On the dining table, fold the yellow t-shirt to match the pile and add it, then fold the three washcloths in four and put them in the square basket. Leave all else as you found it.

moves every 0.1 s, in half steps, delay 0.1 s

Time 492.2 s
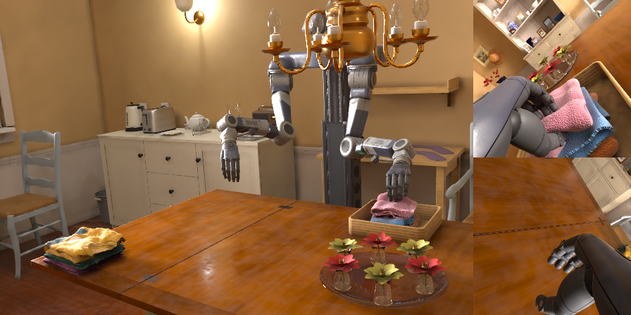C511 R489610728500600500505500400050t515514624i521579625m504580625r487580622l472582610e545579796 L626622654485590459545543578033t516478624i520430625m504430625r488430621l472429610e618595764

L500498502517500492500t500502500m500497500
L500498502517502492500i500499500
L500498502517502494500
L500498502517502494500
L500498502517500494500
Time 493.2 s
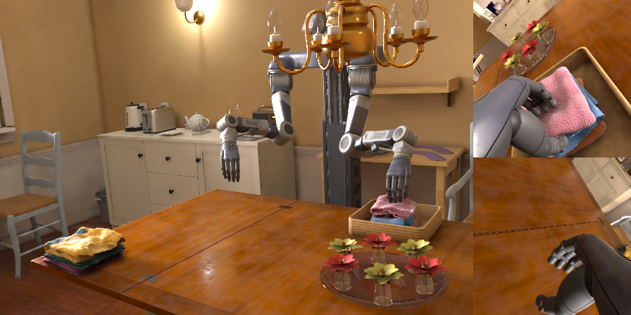C511 R489610728500600500505500400050t515514624i521579625m504580625r487580622l472582610e545579796 L628621657496599490550510586045t515483625i521423625m504423625r488422621l472421610e615590751

L505490512514500495500
L507484511510502495500
L507476509508502495500
L507474509506504497500
L507474509506504497500
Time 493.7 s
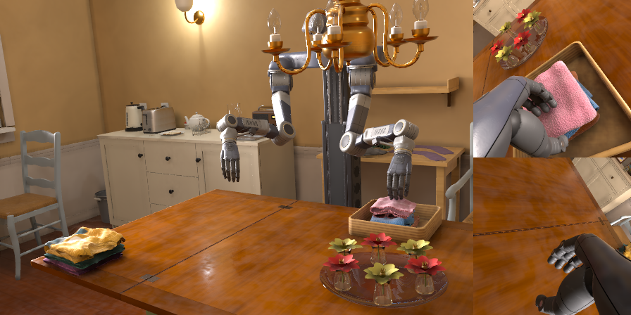C511 R489610728500600500505500400050t515514624i521579625m504580625r487580622l472582610e545579796 L630618660501600502551498586045t515483625i521423625m504423625r488422621l472421610e615588746

L507474509506502497500
L505472508504502498500
L502468498498504500500
L501462486494502503500
L498460482494502505500
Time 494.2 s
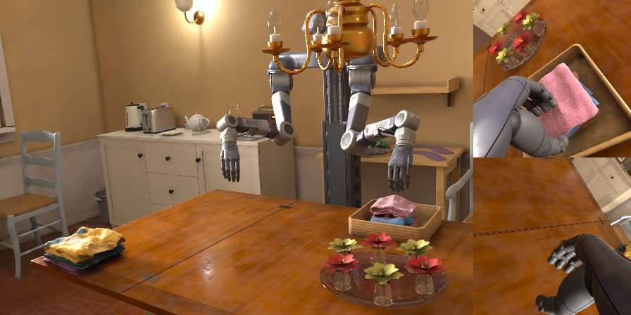C511 R489610728500600500505500400050t515514624i521579625m504580625r487580622l472582610e545579796 L631611661503600505553495584045t515483625i521423625m504423625r488422621l472421610e615585742

L498460482494502505500
L498460482494502503500e493480475
L498460482494502503500e493478475
L498460482492502505500e496480476
L500460482492502505500
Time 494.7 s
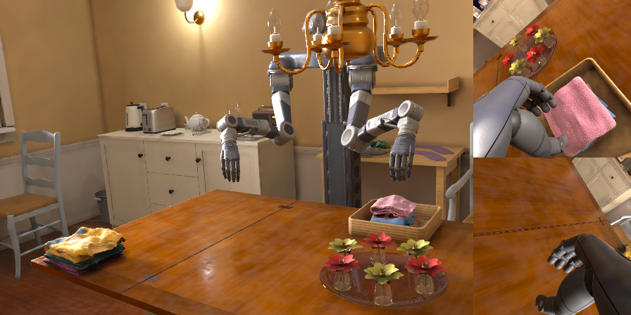C511 R489610728500600500505500400050t515514624i521579625m504580625r487580622l472582610e545579796 L631600655499600499555501584045t515483625i521423625m504423625r488422621l472421610e614580735

L500460484494502505500
L499464486494502503500
L497478492
hold
hold
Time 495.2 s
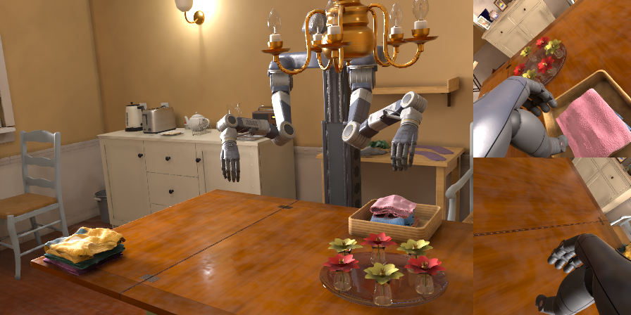C511 R489610728500600500505500400050t515514624i521579625m504580625r487580622l472582610e545579796 L630591650496600494556507582045t515483625i521423625m504423625r488422621l472421610e614576730

hold
Lt506497500i500495500m500499501
Lt532481497i501478498m500488502r500494501l500499499
Lt550459484i503455489m500464502r498475500l497489498
Lt546441467i504448479m500436485r496453491l493477493
Lt516434455i504460478m500443479r496449483l490465482
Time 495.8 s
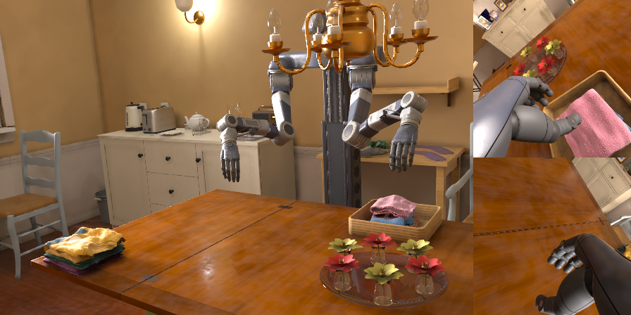C511 R489610728500600500505500400050t515514624i521579625m504580625r487580622l472582610e545579796 L630591650496600494556507583048t557458618i523390620m504398629r487406623l470414608e614576730

L500496502t490449464m500467481r497465483l492472482
Lt484472480i501491491m500489491r499484489
Lt491492495i501494494m500492492r499491491l498492493
Lt495497499r499492492l499495495
L498508504496500502500l499496496
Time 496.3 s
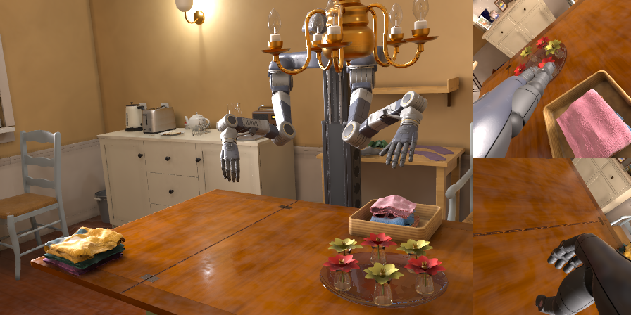C511 R489610728500600500505500400050t515514624i521579625m504580625r487580622l472582610e545579796 L630591650496600494556507583030t558398575i527357598m504349605r483359602l461380588e614576730

L497524506493498507500
L497534508489498507500
L497536508489498507500t501500500
L495536509489500507500
L497536506489500507500
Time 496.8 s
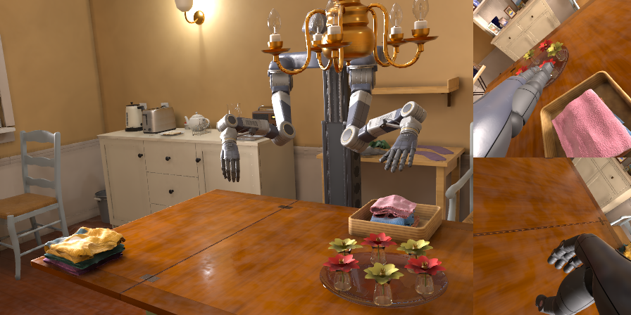C511 R489610728500600500505500400050t515514624i521579625m504580625r487580622l472582610e545579796 L630599650491599486554517582030t557397575i527356597m504346602r482355597l460377585e614581736

L497536506489498507500t499500500
L495536509489498507500t498499500
L495536509489498507500
L495536507487500507500t499500500
L497536506487500509500
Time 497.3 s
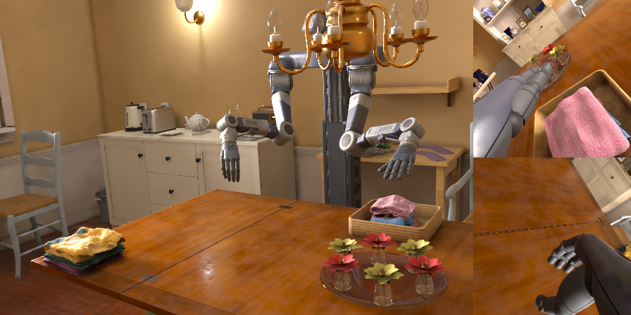C511 R489610728500600500505500400050t515514624i521579625m504580625r487580622l472582610e545579796 L628609651484596475552529580030t556396575i527356597m504346602r482355597l460377585e614587745

L495536507489498509500t499500500
L495536507489498507500t500499500e499510526
L495536507489500507500e498510522
L495536509489500507500e502510522
L497536508489498507500t501500500
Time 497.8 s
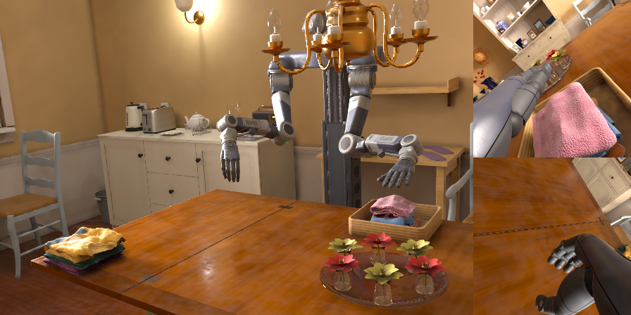C511 R489610728500600500505500400050t515514624i521579625m504580625r487580622l472582610e545579796 L626620652477591465549542577030t556396574i527356597m504346602r482355597l460377585e615591753

L499526506492498505500t501500500
L498510504496500502500
Lt498500500
L500498502t499500500
hold
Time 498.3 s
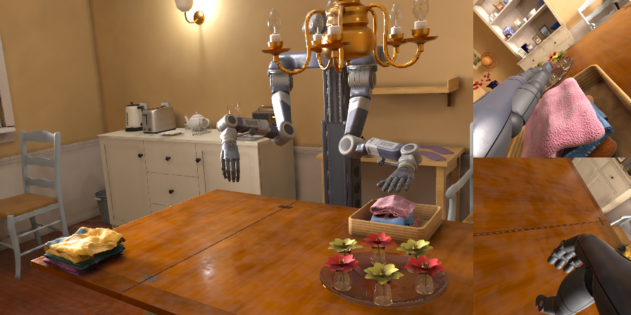C511 R489610728500600500505500400050t515514624i521579625m504580625r487580622l472582610e545579796 L626624653475588460546547575030t555396574i527356597m504346602r482355597l460377585e616593757

L500506500
L498518500498500500500
L498524498
L498526498498500500500
L496526498498500502500
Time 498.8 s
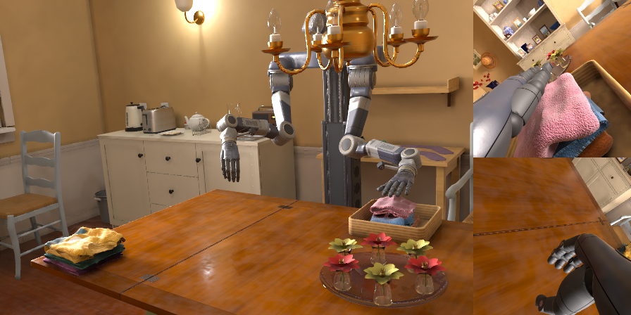C511 R489610728500600500505500400050t515514624i521579625m504580625r487580622l472582610e545579796 L626629652474588460546548575030t555396574i527356597m504346602r482355597l460377585e616593757

L498528500498500502500
L498526500
L498526500496500500500
L498522500
L500516500
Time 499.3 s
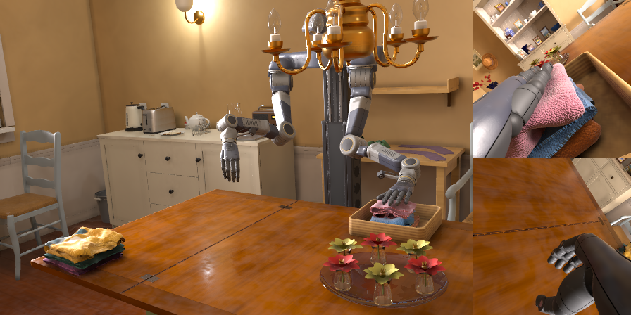C511 R489610728500600500505500400050t515514624i521579625m504580625r487580622l472582610e545579796 L625637651473587458546550573030t555396574i527356597m504346602r482355597l460377585e617592756

L500512502
L500512502
L500512502
L498510502
L498512504
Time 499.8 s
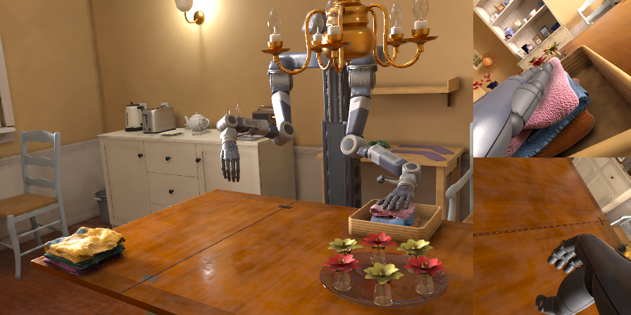C511 R489610728500600500505500400050t515514624i521579625m504580625r487580622l472582610e545579796 L625641651473586458546550573030t555396574i527356597m504346602r482355597l460377585e617592755

L500512504
L500512502
L500512502
L500508502
L500504502
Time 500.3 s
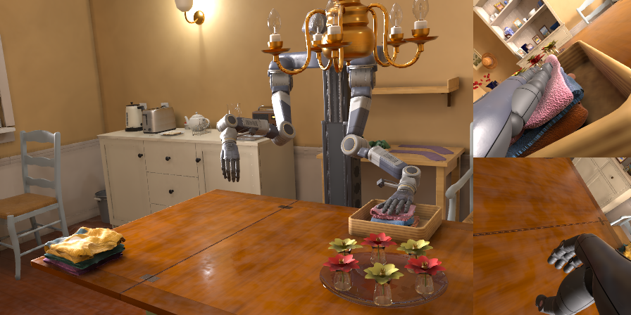C511 R489610728500600499505499400050t515514624i521579625m504580625r487580622l472582610e545579796 L625644651473586457546550573030t555396574i527356597m504346602r482355597l460377585e618592754

Lm501501500
hold
Li500501500r501501500
hold
Lm500500501
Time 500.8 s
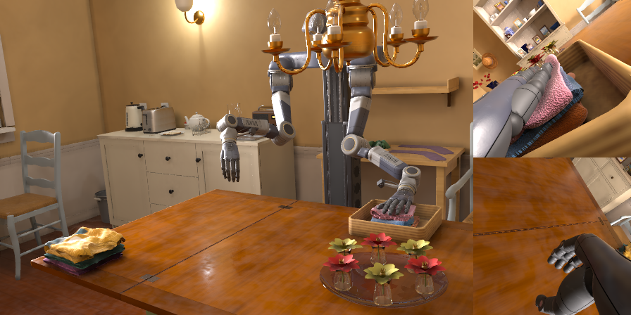C511 R489610728500600499505500400050t515514624i521579625m504580625r487580622l472582610e545579796 L625644651473586457546551573029t555396574i527357597m505347601r483355597l460377585e618592754

hold
hold
Lr500500501
hold
hold
L500504502
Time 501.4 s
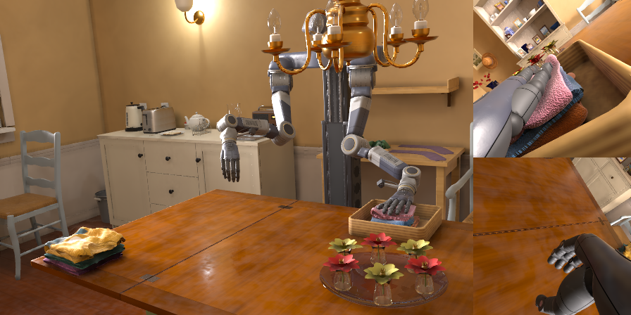C511 R489610728500600499505499400050t515514624i521579625m504580625r487580622l472582610e545579796 L625644651473586457546550573030t555396574i527357596m505346602r483355597l460377585e618592754

L500508502r499500500
L498510502i500500501
L498510504t499500501
Lt498500501m499501501
hold
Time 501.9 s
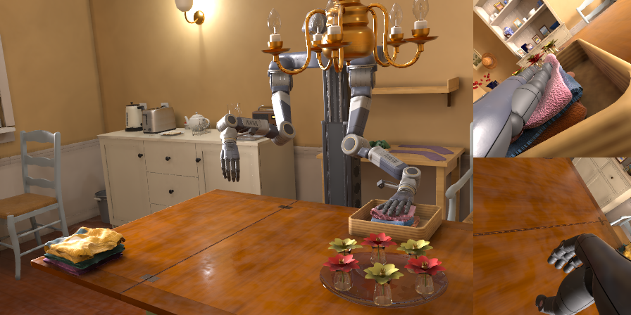C511 R489610728500600499505499400050t515514624i521579625m504580625r487580622l472582610e545579796 L625645651473587457546550573030t555396574i527356596m505346602r482355597l460377585e618592753

Lt498500501i500501501
Lr500501501
Lt498500500i500502501
Lt498499500
Lm501500500
Lt498500500
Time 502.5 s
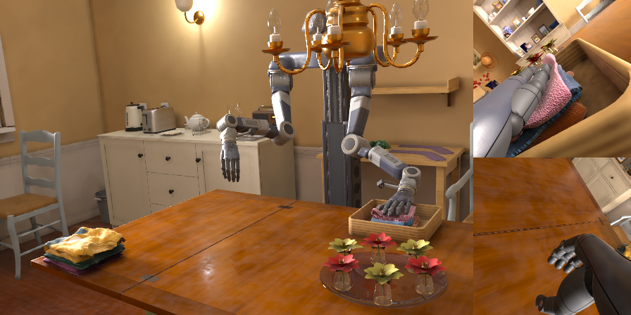C511 R489610728500600499505499400050t515514624i521579625m504580625r487580622l472582610e545579796 L625645651474587458546550574028t552395574i526358597m504347602r482355598l460377585e618592753

L498508502t499500500i500500501
hold
Lt499500501r501500500
L498506502i501500500
L498498502
L498490504t500501500r500501501
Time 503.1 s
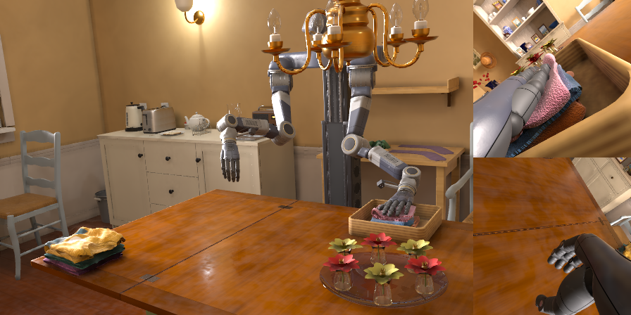C511 R489610728500600499505499400050t515514624i521579625m504580625r487580622l472582610e545579796 L625645651474587458546549574028t551395574i527357598m505347602r482355597l460377585e618592753

L500482504
L500480504t499500500
L500478504t498499500i499500500
L500478504t500499500
L500478502t502500500r500499500
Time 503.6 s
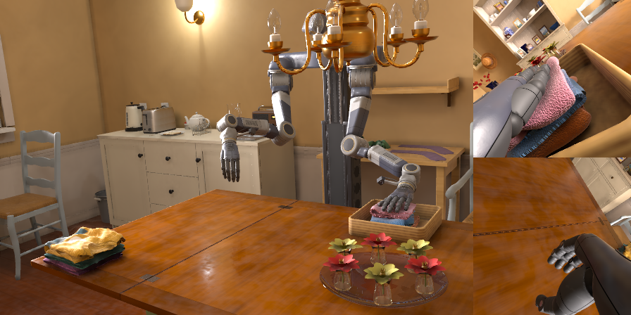C511 R489610728500600500505500400050t515514624i521579625m504580625r487580622l472582610e545579796 L625641651473587458546550573028t550395574i527357597m505347602r483356598l460377585e618592755

L500474502t504501500
L500468504502500500500t505501500
L503462506r500500499
L503458506502500498500r500499498e492498501
L503458506502500498500r500500499
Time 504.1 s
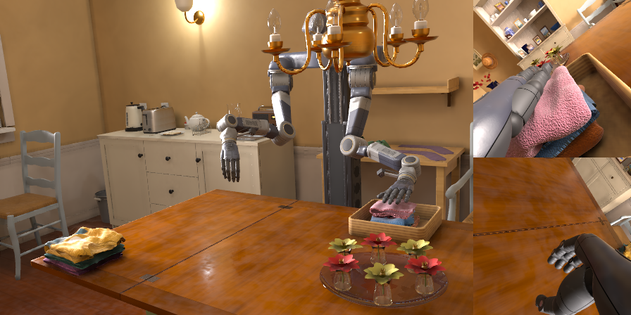C511 R489610728500600500505500400050t515514624i521579625m504580625r487580622l472582610e545579796 L625633652473587458546549574029t555396574i526357597m505347602r482355598l460377585e617593757

L503458506502500500500
L501464506502500500500r500501501
L500480504
L500494502
hold
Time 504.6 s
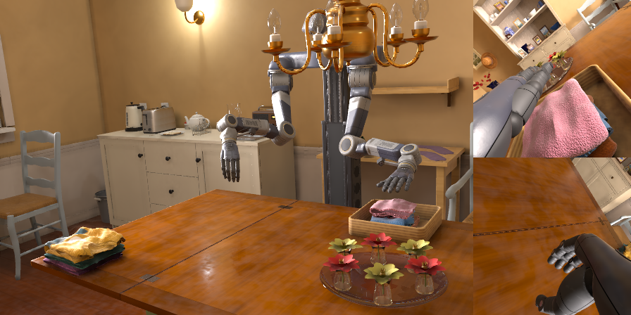C511 R489610728500600500505500400050t515514624i521579625m504580625r487580622l472582610e545579796 L626625653475588460546547575029t556396574i526357597m505347602r482355597l460377585e616593757

hold
hold
R503492514500502500500t500499500i500501500m500501500r500501500l500502499 L501486506504498498500
R509486525498506500500t500490500i500510500m500510500r500510500l501507500 L503472512506496497500
R511482531496508500500t500485500i500515500m500515500r500515500l501511498e519510510 L502464516506496497500
R514480535498508500500 L502462518508496495500
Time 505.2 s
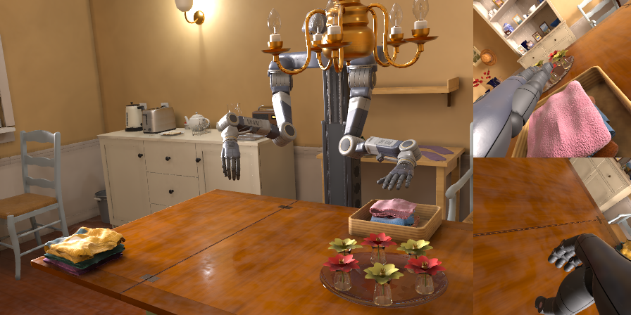C511 R490608731499600499502499400061t515509625i521585626m504585626r487585622l472587610e547580797 L626621654477590462546545577029t556396574i526357597m505347602r482355597l460377585e616593758

R514478539498508500500l500506498 L502460522508496495500
R515476543496508500500 L501458526510496495500
R517474545496510500500 L499456528509494493500
R517474546496510498500 L501454530509494493500
R517474546496510498500 L500454534510494495500e490500503
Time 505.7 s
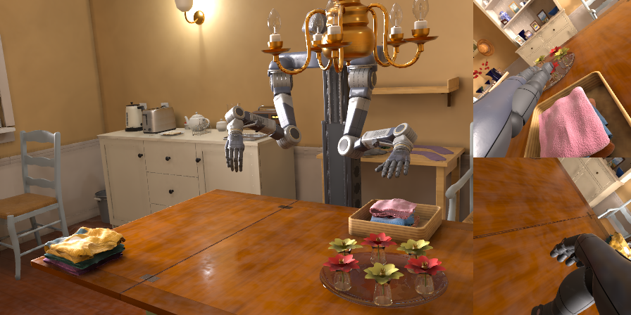C511 R494602742498600495494495400080t515499624i521594625m504595625r487595622l473594607e553585803 L627610660483593469544535583029t556396574i526357597m505347602r482355597l460377585e615594761

R517472548496510500500 L500456538510492497500
R517472548496512500500 L496458541510492497500
R517472548496512500500e516510520 L497460545508492497500
R519472548496510500500 L495462547508490497500
R519474548496510500500 L493464549508490497500
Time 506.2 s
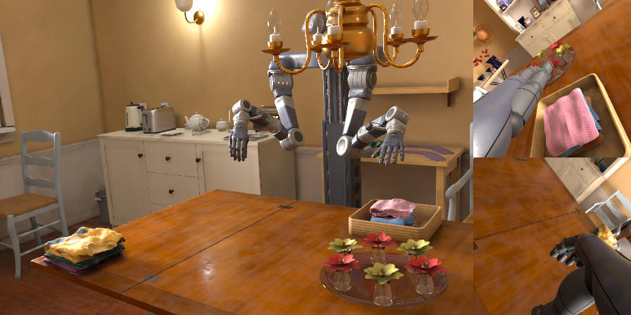C511 R499594755497600491483490402080t515499624i521594625m504595625r487595622l473595607e557589810 L626598671489596475538527588029t556396574i526357597m505347602r482355597l460377585e614594764

R517476545498510498500 L491466549508492497500
R515476543498510498500 L489468549508492497500
R514478539496508500500 L489472547506492497500
R514480535496508500500 L491476545506494497500
R511482531498506500500 L492480541506494497500
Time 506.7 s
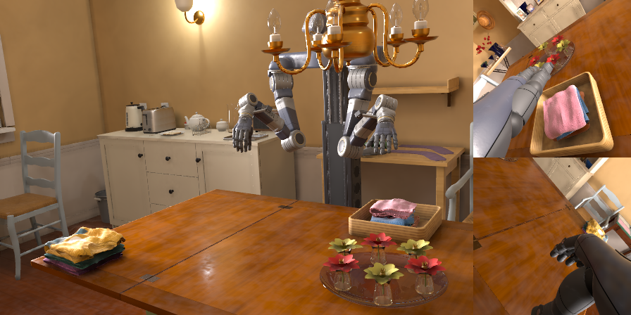C511 R503588766496599487474487404080t515499624i521594625m504595625r487595622l473595607e559593817 L624590685493598481531520593029t556396574i526357597m505347602r482355597l460377585e616596770

R509484525498506500500 L494484535504494498500
R506492515 L496492521
hold
hold
hold
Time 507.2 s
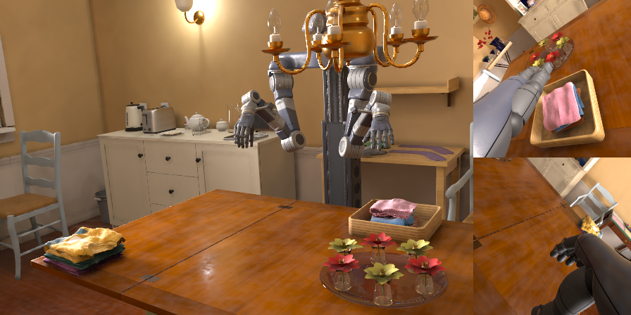C511 R504585770496599486471486405080t515499624i521594625m504595625r487595622l473595607e560594820 L623587690495598483528518594029t556396574i526357597m505347602r482355597l460377585e618597773

L500498502
hold
hold
hold
hold
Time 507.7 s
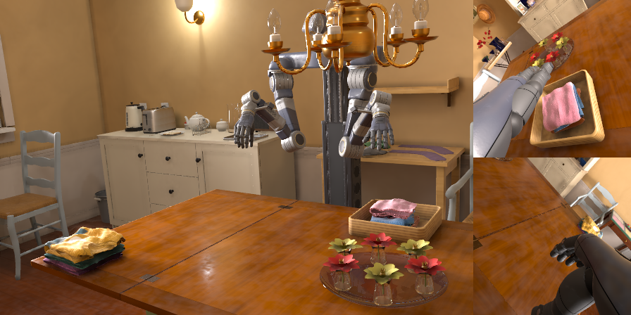C511 R504585770496599486471486405080t515499624i521594625m504595625r487595622l473595607e560594820 L622587690495598483528518594029t556396574i526357597m505347602r482355597l460377585e618597773

hold
hold
hold
hold
hold
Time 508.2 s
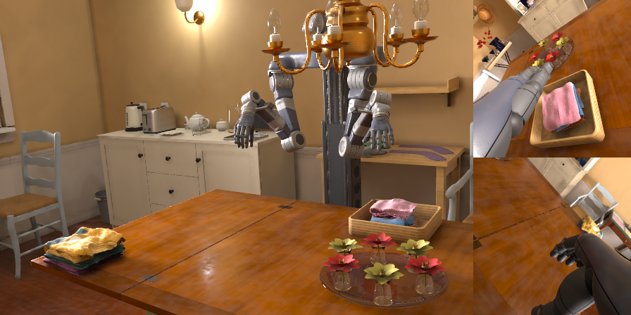C511 R504585770496599486471486405080t515499624i521594625m504595625r487595622l473595607e560594820 L622587690495598483528518594029t556396574i526357597m505347602r482355597l460377585e618597773

done
